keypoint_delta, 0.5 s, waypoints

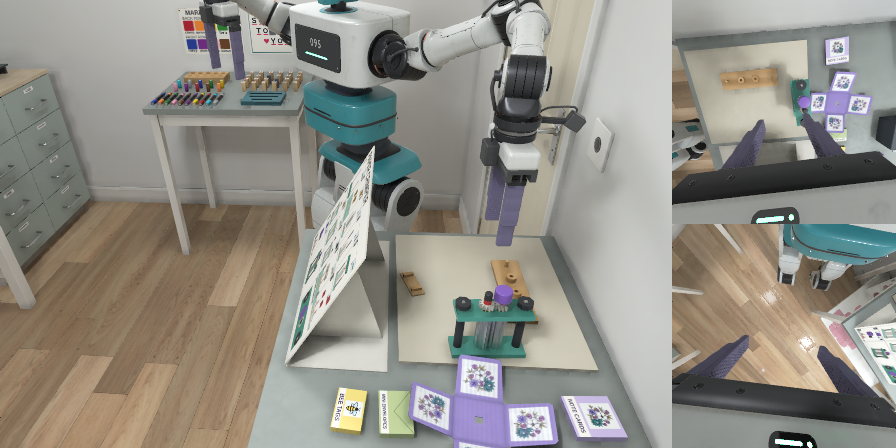R -298 373 1334, 0 100 0, 61 0 -80, 128. L 268 487 728, 0 100 -1, -2 -1 -100, 70. Base. Camera 1539, -2 55 84, 100 3 0

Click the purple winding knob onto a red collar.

R500500500500500499500500499 L496496515501501502501499502 B500500500
